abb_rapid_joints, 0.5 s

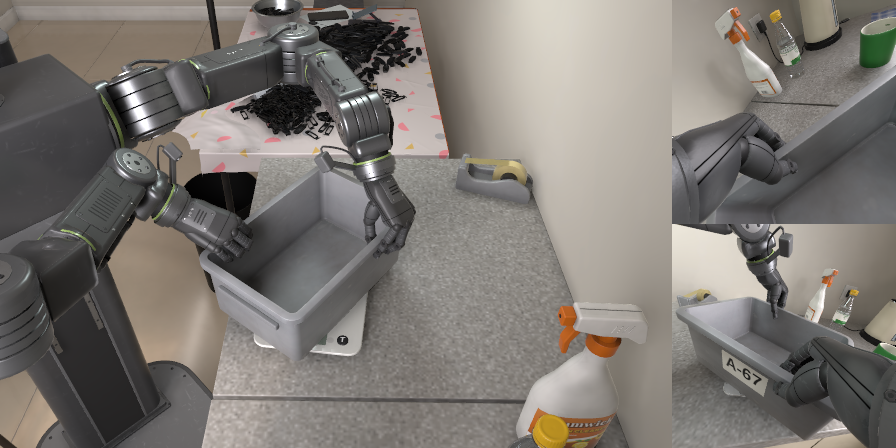R joints 95 -14 -99 122 -141 82 -44, 255 235 120, -7 47 -88, 95 30 8, 0, tips 13 35 103, 18 48 106, 4 46 105, -10 43 102, -24 43 92. L joints 121 98 -118 123 80 -62 37, 422 374 120, -8 -22 -97, -99 -7 10, 0, tips 13 -30 104, 17 -44 106, 3 -39 102, -10 -38 102, -24 -40 92. Torso joints 707. Camera 834 -103 737, -54 51 -67, 69 72 -1
T_ROB_R: MoveAbsJ [95.5,-13.7,-99.0,122.3,-141.2,81.5,-43.7], vmax, fine, tool0;
T_ROB_R: g_MoveTo 0.0;
T_ROB_R: Set_thumb [12.9,35.0,102.6];
T_ROB_R: Set_index [17.8,47.7,105.5];
T_ROB_R: Set_middle [3.9,45.8,104.7];
T_ROB_R: Set_ring [-10.0,43.2,102.0];
T_ROB_R: Set_little [-23.6,43.0,92.0];
T_ROB_L: MoveAbsJ [121.2,97.9,-118.0,123.3,80.4,-62.0,36.5], vmax, fine, tool0;
T_ROB_L: g_MoveTo 0.0;
T_ROB_L: Set_thumb [12.8,-29.7,104.4];
T_ROB_L: Set_index [17.3,-43.6,105.9];
T_ROB_L: Set_middle [3.2,-39.5,102.1];
T_ROB_L: Set_ring [-10.2,-38.3,102.4];
T_ROB_L: Set_little [-23.8,-40.3,91.9];
Set_torso [707.4];

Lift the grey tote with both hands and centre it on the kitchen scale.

T_ROB_R: MoveAbsJ [95.0,-13.4,-99.3,122.0,-140.9,80.4,-44.2], vmax, fine, tool0;
T_ROB_R: Set_thumb [16.9,65.0,86.6];
T_ROB_R: Set_index [16.0,25.1,94.2];
T_ROB_R: Set_middle [3.9,34.8,98.7];
T_ROB_R: Set_ring [-9.0,35.4,98.2];
T_ROB_R: Set_little [-23.5,42.9,92.0];
T_ROB_L: MoveAbsJ [120.7,98.2,-118.3,123.5,79.4,-61.0,37.1], vmax, fine, tool0;
T_ROB_L: Set_thumb [18.6,-68.0,80.9];
T_ROB_L: Set_index [15.7,-20.8,94.5];
T_ROB_L: Set_middle [4.2,-36.5,101.1];
T_ROB_L: Set_ring [-9.1,-33.5,100.0];
T_ROB_L: Set_little [-21.8,-37.9,90.9];
